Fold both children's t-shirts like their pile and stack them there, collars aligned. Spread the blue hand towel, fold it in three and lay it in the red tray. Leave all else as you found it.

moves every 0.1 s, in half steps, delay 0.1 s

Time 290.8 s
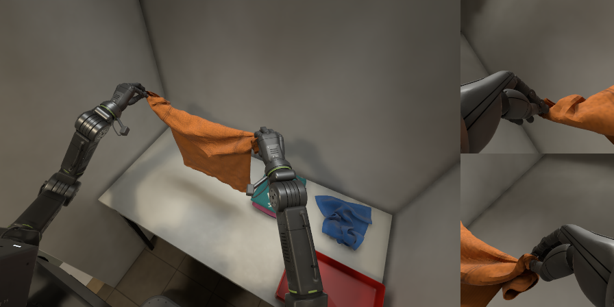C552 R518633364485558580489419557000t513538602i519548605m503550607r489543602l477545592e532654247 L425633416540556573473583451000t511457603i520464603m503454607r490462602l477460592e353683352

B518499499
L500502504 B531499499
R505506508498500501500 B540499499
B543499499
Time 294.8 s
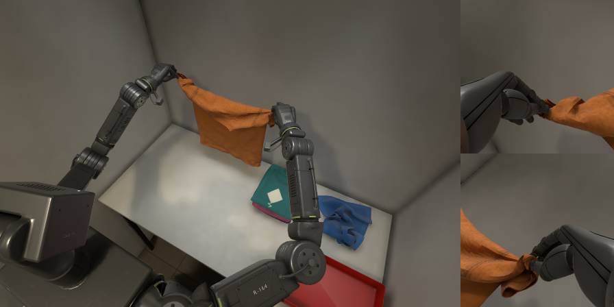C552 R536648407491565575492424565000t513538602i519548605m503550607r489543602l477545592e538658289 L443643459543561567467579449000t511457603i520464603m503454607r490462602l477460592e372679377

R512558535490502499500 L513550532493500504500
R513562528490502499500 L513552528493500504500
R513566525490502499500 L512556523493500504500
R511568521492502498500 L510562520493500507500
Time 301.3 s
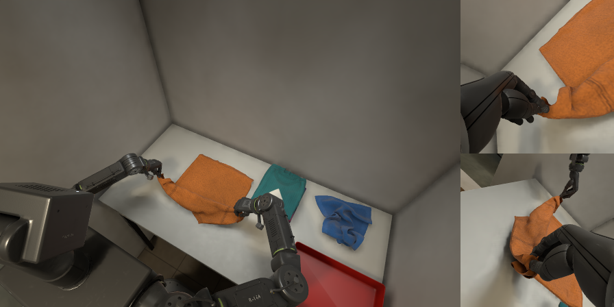C552 R508747359492600503410492543000t513538602i519548605m503549606r489543602l477545592e534686278 L412745408496600493454492412000t511456603i520464603m503453608r490462602l477460592e339703347

R507524512499496498500 L514530522
R507518507 L511522517498502501500
L505512508500502500500
hold
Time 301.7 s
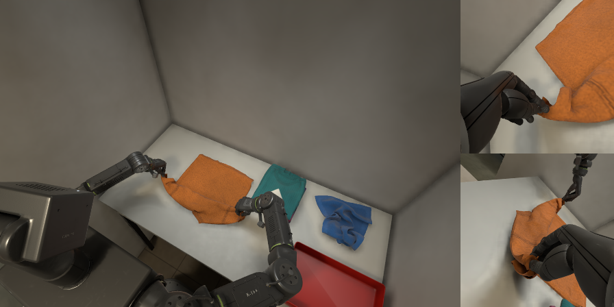C552 R510751361493600502409493541000t513538602i519548605m503549606r489543602l477545592e531687282 L414750412495599491452489413000t511456603i520464603m503453608r490462602l477460592e345704349

hold
R499498498502500499500
hold
R499500498
hold
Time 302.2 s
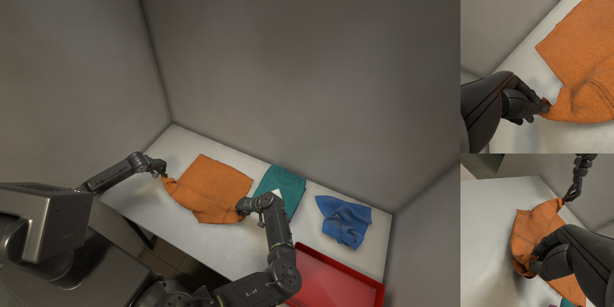C552 R510751362493600503409493541000t513538602i519548605m503549606r489543602l477545592e531688283 L414750413495599491452489413000t511456603i520464603m503453608r490462602l477460592e345704350

hold
R499496498 L502486499502500499500
R499492498 L503472501503500498500
R500486500500498500500 L507454507505500497500
R501484502500496500500 L509444511507500496500
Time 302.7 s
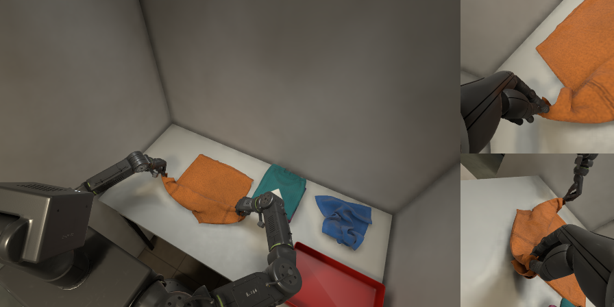C552 R510751362493600503409493541000t513538602i519548605m503549606r489543602l477545592e531687283 L414749413495599491452490413000t511456603i520464603m503453608r490462602l477460592e345704350

R501484502 L512444516507500496500
R501486502500496500500 L515454521507500496500
R501490502500496500500 L519470526505500497500
R503494501500494500500 L521486529505502497500
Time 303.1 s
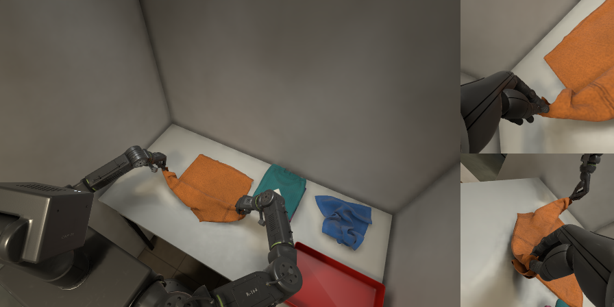C552 R510749362493600503408493539000t513538602i519548605m503549606r489543602l477545592e531687283 L416740416498600495452495413000t511456603i520464603m503453608r490462602l477460592e346702352

R501496502500494500500 L524498535503504498500
R501498502500494500500 L529504539503506498500
R501498502500494500500 L534508543503508498500
R501498502500494500500 L534512547505508497500
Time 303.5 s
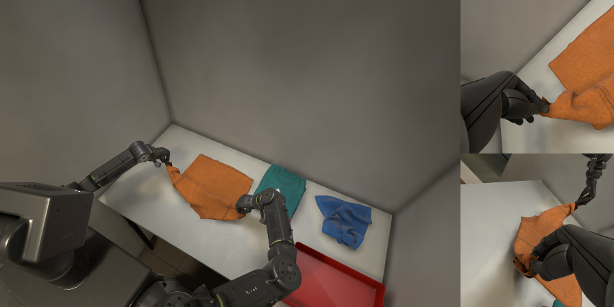C552 R510748363493600502407493536000t513538602i519548605m503549606r489543602l477545592e531686285 L421739422499600497450497414000t511456603i520464603m503453608r490462602l477460592e351702355

L535514544505508497500
R500500500500496500500 L532518539505510497500
R500502500500496500500 L528522534504510500500
R500502500500494500500 L527528532504510500500
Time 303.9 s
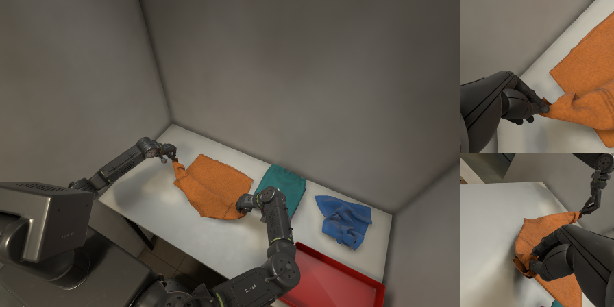C552 R511748363493600502406493533000t513538602i519548605m503549606r489543602l477545592e530686286 L427741430500600499445500416000t511456603i520464603m503453608r490462602l477460592e359702359

R500504500 L528534530503510498500
R500506500502496499500 L526538526505512497500
R502506499 L522534520505510497500
R501504497500498500500 L516526514503508498500
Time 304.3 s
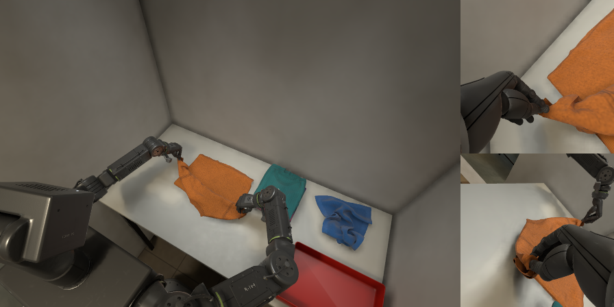C552 R511749364493600502405493530000t513538602i519548605m503549606r489543602l477545592e529686288 L432747436501600501440501420000t511456603i520464603m503453608r490462602l477460592e366702362

L509516506
L504508502
hold
hold
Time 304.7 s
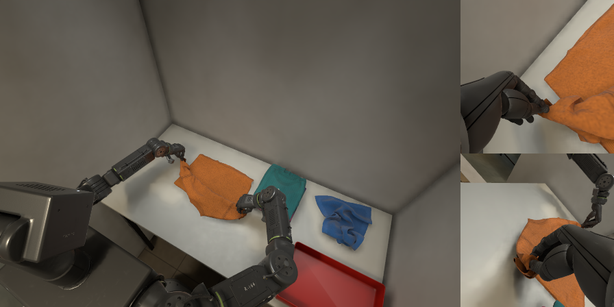C552 R511750364493600502405493530000t513538602i519548605m503549606r489543602l477545592e529687288 L434751438502600502437503422000t511456603i520464603m503453608r490462602l477460592e369702362

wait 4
L502496499
hold
hold
hold
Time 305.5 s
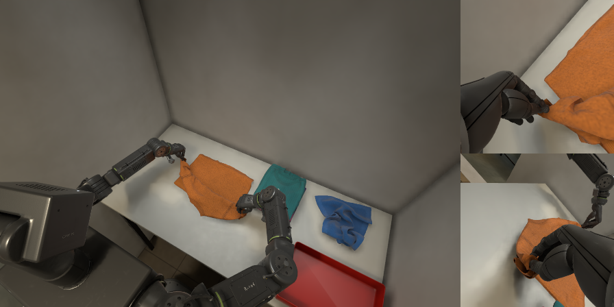C552 R511750364493600502405493530000t513538602i519548605m503549606r489543602l477545592e529687288 L434751438502600502437503422000t511456603i520464603m503453608r490462602l477460592e370702362

R498508497 L491506489
R499516494500502500500 L482514478502496499500
R495528489500504500500 L469526462502494499500
R495534484500506500500 L462532451503490498500
R493534481 L458530441502490499500
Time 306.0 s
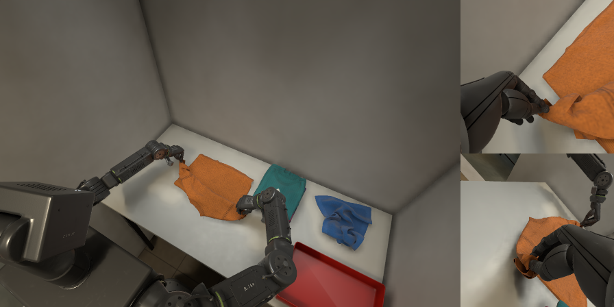C552 R511752363493600502405493530000t513538602i519548605m503549606r489543602l477545592e528688288 L432753436502600503439504421000t511456603i520464603m503453608r490462602l477460592e367703360

R492528479 L456526438502490499500
R491524478502502499500 L455520436502490499500
R490518476 L455516436502492499500
R489516471 L454510434500492500500e440508457
